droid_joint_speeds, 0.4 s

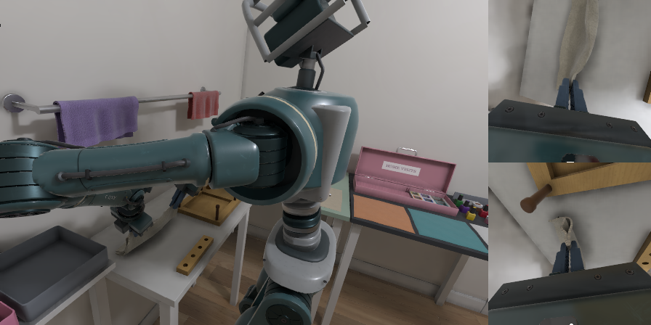R joints 84 35 -120 108 -129 38 0, 443 -71 84, 31 34 -89, -95 0 -33, 5. L joints 85 43 -122 110 -128 34 -6, 445 120 87, 31 -35 -88, -94 -1 -33, 5. Torso joints 467. Base. Camera -58 582 586, 32 -88 -36, -92 -38 10

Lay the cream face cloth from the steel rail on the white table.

[-0.27, 0.08, 0.05, 0.13, -0.49, 0.10, 0.26, 0.95, -0.29, 0.09, 0.09, 0.13, -0.51, 0.09, 0.27, 0.95, 0.000, 0.000, 0.000, 0.000]
